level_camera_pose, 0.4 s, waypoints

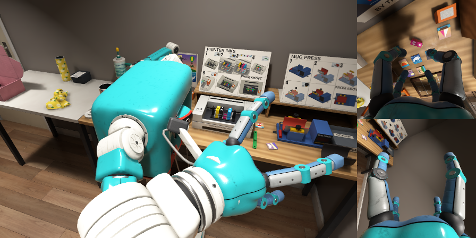R 127 209 216, 80 10 59, 57 -41 -71, 126, tips 0 -73 123, 72 0 123, 0 72 123, -72 0 123. L -48 652 1426, -2 99 12, 100 1 8, 58, tips 0 35 123, 35 0 123, 0 -35 123, -35 0 123. Base. Camera 1665, -1 58 81, 100 1 0
R532552304580510559557459429126t500500500i500500500m500500500r500500500 L488663606498599512600501508058t500500500i500500500m500500500r500500500 B500500500

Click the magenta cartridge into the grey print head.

R532552304580510559557458429126 L484683610499600500596501474057
